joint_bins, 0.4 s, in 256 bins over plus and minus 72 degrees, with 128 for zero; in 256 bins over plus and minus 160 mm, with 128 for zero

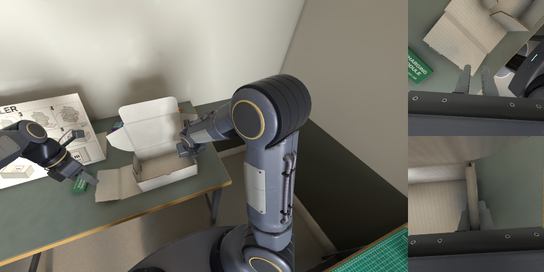R joints -42 32 -30 114 -21 25 31, 473 -116 25, 34 0 -94, 1 -100 1, 9. L joints 7 17 2 96 -6 73 -52, 419 244 115, -11 -26 -96, -75 -60 25, 18. Torso joints 402. Base. Camera 46 -27 615, 64 -23 -73, -34 -94 0

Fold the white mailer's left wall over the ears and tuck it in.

128 128 128 128 128 128 128 0 143 135 119 116 146 135 138 1 128 128 128 128
